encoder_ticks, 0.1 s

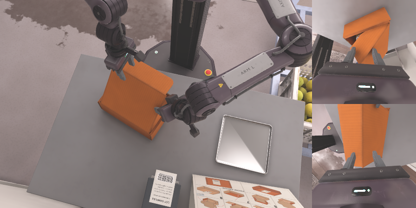R joints 115 23 -110 104 -68 21 85, 459 -34 245, 1 12 -99, 100 -5 0, 53. L joints 90 44 -101 86 -65 32 11, 501 128 165, -19 -52 -83, 83 -54 14, 51. Torso joints 770. Base. Camera 833 269 1119, -32 -17 -93, -42 91 -2
3362,2311,794,3229,1279,2284,3010,53,3077,2549,895,3028,1310,2409,2171,51,770,0,0,2048

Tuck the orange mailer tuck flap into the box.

3377,2197,779,3163,1246,2321,3094,53,3077,2548,894,3027,1310,2409,2171,51,770,0,0,2048
